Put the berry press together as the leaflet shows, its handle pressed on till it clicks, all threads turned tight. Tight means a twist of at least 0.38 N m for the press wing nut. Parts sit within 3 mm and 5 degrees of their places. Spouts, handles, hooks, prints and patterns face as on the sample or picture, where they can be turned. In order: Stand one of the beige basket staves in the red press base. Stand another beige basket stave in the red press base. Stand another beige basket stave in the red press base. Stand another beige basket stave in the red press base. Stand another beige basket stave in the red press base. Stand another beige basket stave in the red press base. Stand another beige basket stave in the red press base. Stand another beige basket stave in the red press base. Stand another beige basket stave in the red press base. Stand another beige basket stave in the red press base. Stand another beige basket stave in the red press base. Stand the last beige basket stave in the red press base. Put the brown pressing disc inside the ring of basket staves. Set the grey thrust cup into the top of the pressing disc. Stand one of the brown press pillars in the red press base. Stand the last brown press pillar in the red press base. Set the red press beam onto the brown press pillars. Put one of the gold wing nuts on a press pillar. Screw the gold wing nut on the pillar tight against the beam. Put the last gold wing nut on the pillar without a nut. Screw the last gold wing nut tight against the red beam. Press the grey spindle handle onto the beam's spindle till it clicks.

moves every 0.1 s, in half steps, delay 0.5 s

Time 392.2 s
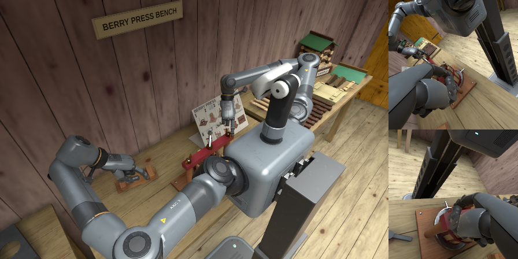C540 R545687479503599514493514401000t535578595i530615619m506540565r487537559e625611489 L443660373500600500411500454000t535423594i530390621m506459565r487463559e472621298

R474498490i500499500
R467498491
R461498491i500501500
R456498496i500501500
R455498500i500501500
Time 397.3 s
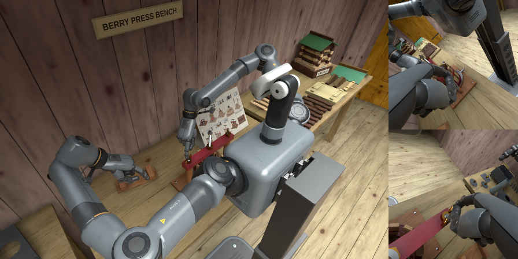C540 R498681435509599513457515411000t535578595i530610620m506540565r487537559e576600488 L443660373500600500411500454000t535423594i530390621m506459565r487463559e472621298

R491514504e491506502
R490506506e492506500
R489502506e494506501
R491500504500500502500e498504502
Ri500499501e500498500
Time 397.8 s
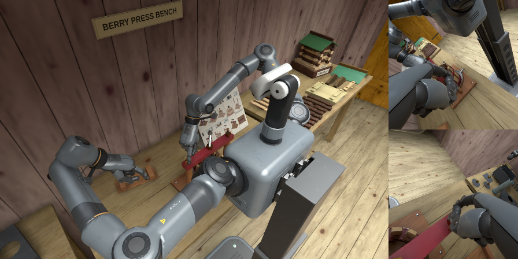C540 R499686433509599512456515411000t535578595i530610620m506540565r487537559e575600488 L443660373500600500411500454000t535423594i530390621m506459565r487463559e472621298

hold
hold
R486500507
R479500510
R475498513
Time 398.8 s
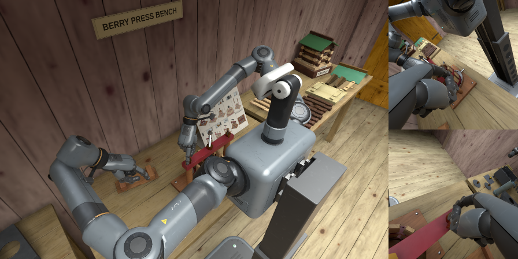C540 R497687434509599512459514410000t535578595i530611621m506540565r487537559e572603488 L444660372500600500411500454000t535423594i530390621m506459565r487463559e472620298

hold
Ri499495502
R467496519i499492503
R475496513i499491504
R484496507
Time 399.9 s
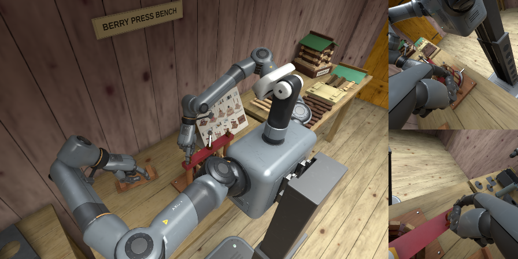C540 R497687434508599512462515409000t535578595i530611620m506540565r487537559e572604489 L444660372500600500411500454000t535423594i530390621m506459565r487463559e472620298

R497484503
Ri500504499
Ri501505498
Ri501505498
R500496498
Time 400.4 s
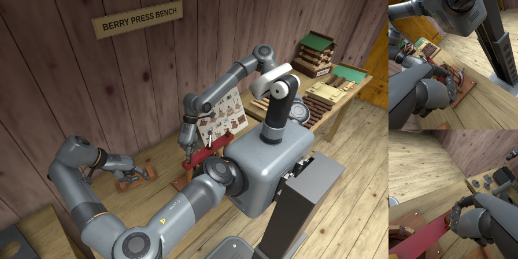C540 R497683434508599512458515411000t535578595i529605623m506540565r487537559e575600488 L443660373500600500411500454000t535423594i530390621m506459565r487463559e472621298

R500472500
R500444500e515482495
R502412500e523472491
R505394505e528472492
R518412537498494500500e544490504
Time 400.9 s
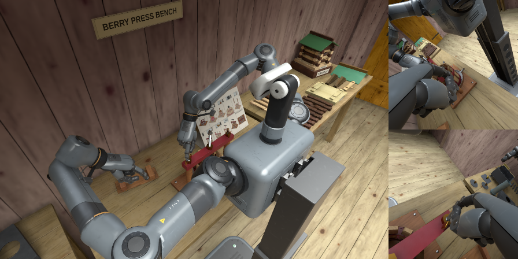C540 R497682434508599512457515411000t535578595i529609621m506540565r487537559e575600488 L443660373500600500411500454000t535423594i530390621m506459565r487463559e472621298

R535442575498488500500e558508515
R553474602498486500500e573524522
R569498614496484499500e581532522 L501498504
R584514609496484499500e589532516
R593520598498482500500e590530508
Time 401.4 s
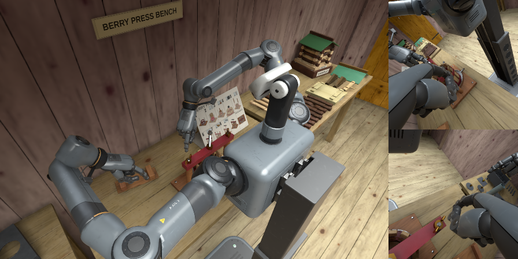C540 R497662435507599512457514411000t535578595i530610621m506541565r487537559e583595487 L443660372500600500411500454000t535423594i530390621m506459565r487463559e472620298

R600528586498482500500e589526497
R602536576498482500500
R606548567498482500500
R608558557497482497500
R609570545497482497500
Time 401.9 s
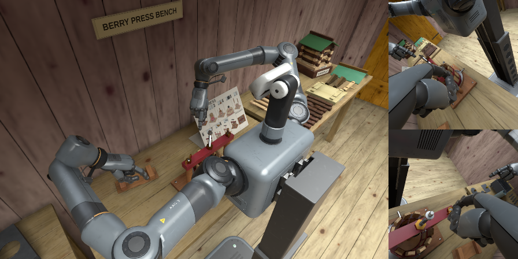C540 R515658462504599510470511405000t535578595i530610621m506541565r487537559e606602491 L443660373500600500411500454000t535423594i530390621m506459565r487463559e472620298

R603582535496482499500
R595592523496482499500
R587602515498482498500
R576610509498482498500
R562606506496484499500
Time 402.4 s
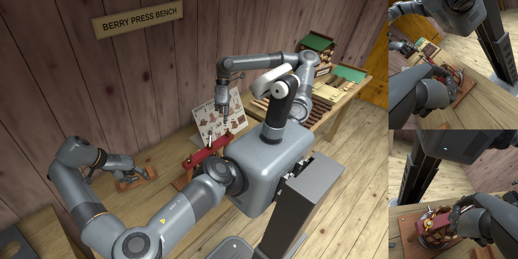C540 R542670480501600507486507401000t535578595i530610621m506541565r487537559e628610487 L443660373500600500411500454000t535423594i530390621m506459565r487463559e472621298

R536568504498490500500
hold
R500500498
hold
hold
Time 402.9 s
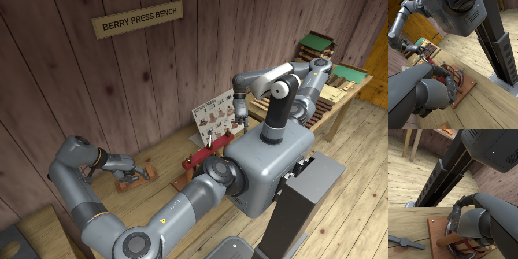C540 R565696484500600503503503400000t535578595i530610621m506541565r487537559e638616483 L443660372500600500411500454000t535423594i530390621m506459565r487463559e472621298

hold
Rt500498502
Rt499484516i500499501m500499512
Rt494457529i500498502m500511540r500501502
Rt488432527i500496503m500542555r500501504
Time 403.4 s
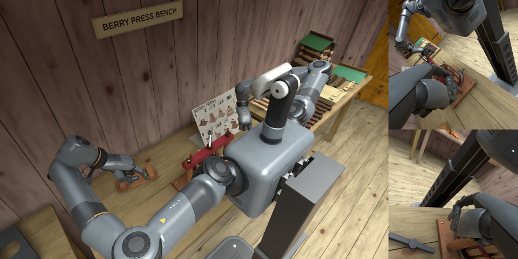C540 R568702484500600503505503400000t535578595i530610621m506541565r487537559e638616483 L443660372500600500411500454000t535423594i530390621m506459565r487463559e472621298

Rt485433512m500564542r500502506
Rt487451499m500554518
Rt493474495m500528502r500502503
Rm500510499
hold
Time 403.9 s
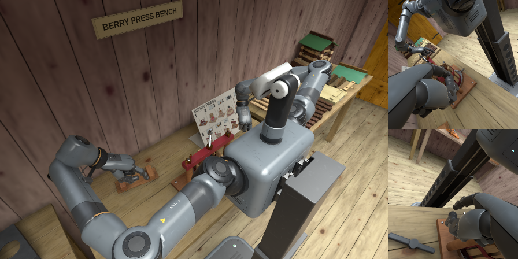C540 R568702485500600503505503400010t532550618i529609622m506543595r487538561e638616483 L443660373500600500411500454000t535423594i530390621m506459565r487463559e472621298

Rt499500500i500499500m500500499
R510534500500496500500t499507501i499494501m500493500e488500508
R524586501498488500500t500511501i499489500m500488500e482514518
R528620502496484499500t500510501i499491499m500487500e471532530
R527630500496482499500t500511500m500488500e464544535
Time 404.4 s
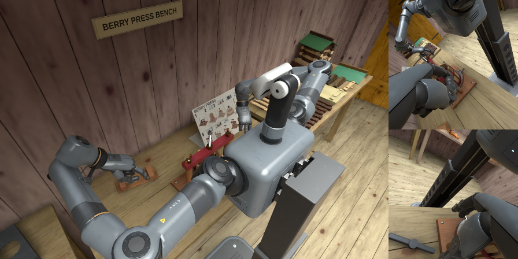C540 R568702485500600503505503400096t518488622i529605624m506606625r487540566e638616483 L443660373500600500411500454000t535423594i530390621m506459565r487463559e472621298

R519614498498484502500t500513500i499493499m500488500e460544532
R509592498498488502500t500513500i499489500m500488500e466540525
R505568497500490500500t500504500i500497500m500498500e469532520
R503546497500494500500t501516499i499491500m500493499r500500498
R500526500500496500500t500503500i500496500m500497500r500500501
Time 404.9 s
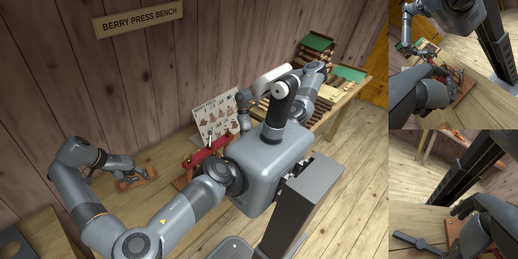C540 R573721485501600501514501401076t517499624i528591625m506593624r487540566e631623489 L443660372500600500411500454000t535423594i530390621m506459565r487463559e472621298

R500510500t500503500r500500501
Rt499496500
hold
R500500500
R500514500
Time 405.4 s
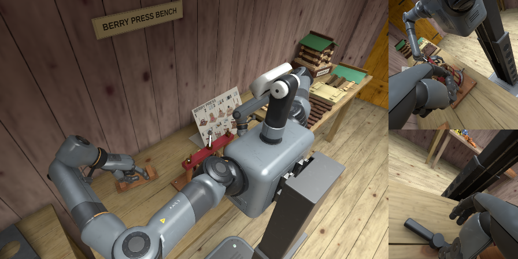C540 R575741484500600499523499403046t517517623i527580625m506580624r487541566e624631494 L443660373500600500411500454000t535423594i530390621m506459565r487463559e472620298

R500538500
R500550500500500502500
R502546500
R500536500
R500530498
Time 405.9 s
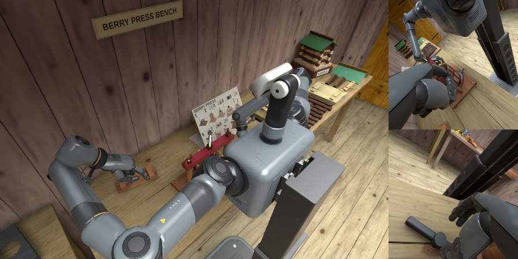C540 R575743484500600499524499403048t517515623i526579625m506579624r487541567e623632494 L443660372500600500411500454000t535423594i530390621m506459565r487463559e472620298

R500520498
R500508500
hold
Rt500501500
Rt500505500i500495500m500495500
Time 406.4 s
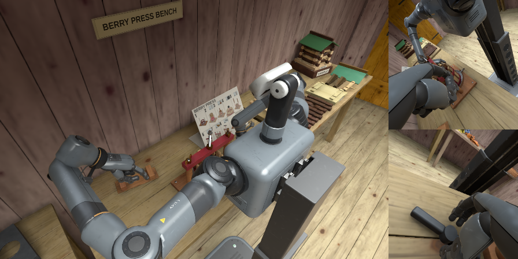C540 R575754484500600499524499403048t517514623i526579625m506579624r487541567e619639496 L443660373500600500411500454000t535423594i530390621m506459565r487463559e472620298

hold
Rt500505500i500495500m500495500
Rt500504500i500495500m500496500
Rt500503500i500495500m500496500
Rt500503500i500495500m500496500
Rt500504500i500495500m500496500
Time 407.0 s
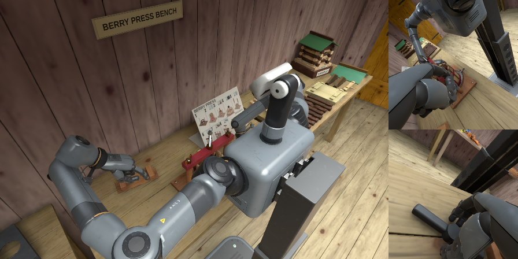C540 R575756484499600499524499403041t517518623i526575625m506575624r487541567e619639496 L443660373500600500411500454000t535423594i530390621m506459565r487463559e472620298

Rt500504500i500495500m500496500
Rt500504500i500495500m500496500
Rt500504500i500499500m500496500
Rt500499500i500501500m500496500
Rt500501500i500498500m500501500
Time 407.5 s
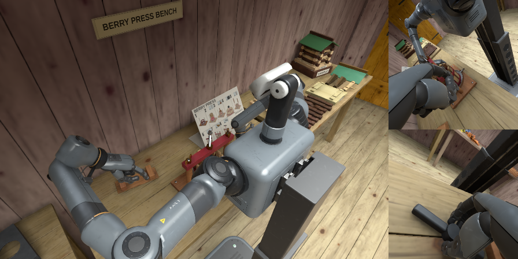C540 R575756484500600499524499403029t517523623i525568625m506569624r487541567e619639496 L443660373500600500411500454000t535423594i530390621m506459565r487463559e472620298

Rt501512497i499492498m500496498r500500498
Rt502521495i499488497m500492497r500500497
Rt502521494m500491497r500500497
Ri499488497m500491497r500500497
Rt502521493i499488496r500500497
Rm500490496r500500497
